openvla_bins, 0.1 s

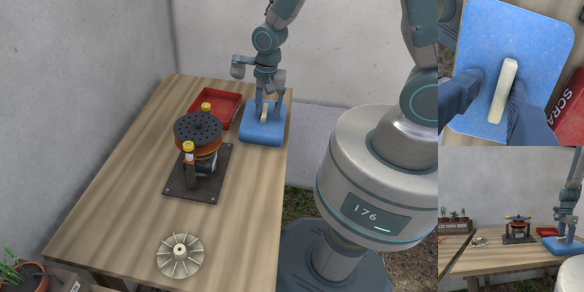R 136 -110 931, 1 73 69, -97 -15 17, 38. Base. Camera 620, 0 -72 -69

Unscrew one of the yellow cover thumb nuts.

128 120 119 129 128 129 108 128 128 128
